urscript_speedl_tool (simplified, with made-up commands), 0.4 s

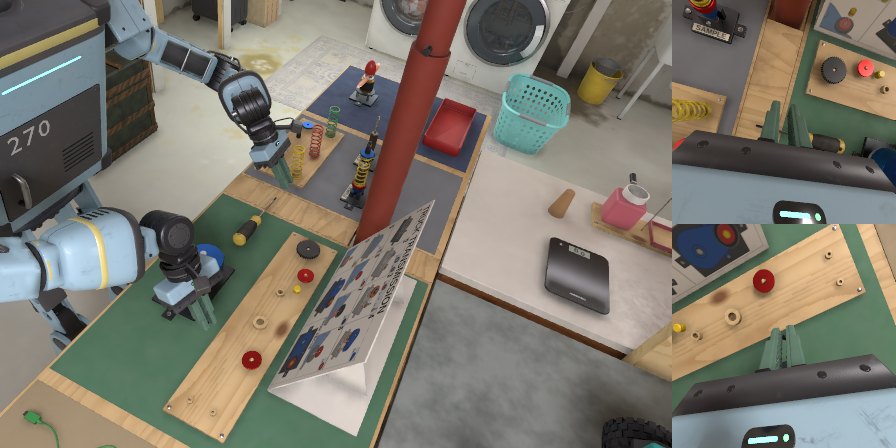R -122 799 477, 34 91 -25, -60 1 -80, 8. L -1 768 878, 48 86 -18, -34 -1 -94, 12. Base. Camera 884, 12 71 69, 99 -16 0

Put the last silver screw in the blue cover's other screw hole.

right: speedl(in_tool([-0.147, -0.137, -0.088, -0.02, 0.00, 0.05]), a=5)
right: rq_move(255)
left: speedl(in_tool([0.000, 0.000, 0.000, 0.00, 0.00, 0.00]), a=5)
left: rq_move(226)
set_base([0.000, 0.000, 0.000])
